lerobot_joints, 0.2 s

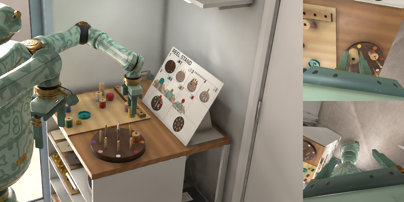R joints 130 42 -93 114 -101 121 -149, 375 -168 366, 0 0 -100, 0 -100 0, 110. L joints 99 86 -102 112 115 -97 96, 382 454 125, 1 1 -100, 64 -76 0, 31. Torso joints 352. Base. Camera 980 -1145 1086, -27 84 -47, 94 33 5
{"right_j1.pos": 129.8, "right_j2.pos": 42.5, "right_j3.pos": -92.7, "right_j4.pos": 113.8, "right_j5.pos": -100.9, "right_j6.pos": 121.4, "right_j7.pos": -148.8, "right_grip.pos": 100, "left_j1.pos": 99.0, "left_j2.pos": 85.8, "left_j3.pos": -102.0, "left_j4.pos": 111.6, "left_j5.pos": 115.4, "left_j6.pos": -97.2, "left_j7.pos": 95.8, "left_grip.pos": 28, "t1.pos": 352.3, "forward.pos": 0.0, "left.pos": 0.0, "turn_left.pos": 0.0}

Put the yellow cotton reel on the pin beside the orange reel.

{"right_j1.pos": 129.8, "right_j2.pos": 42.5, "right_j3.pos": -92.7, "right_j4.pos": 113.8, "right_j5.pos": -100.9, "right_j6.pos": 121.4, "right_j7.pos": -148.8, "right_grip.pos": 100, "left_j1.pos": 98.6, "left_j2.pos": 82.2, "left_j3.pos": -101.3, "left_j4.pos": 113.7, "left_j5.pos": 115.9, "left_j6.pos": -97.6, "left_j7.pos": 101.7, "left_grip.pos": 0, "t1.pos": 352.3, "forward.pos": 0.0, "left.pos": 0.0, "turn_left.pos": 0.0}
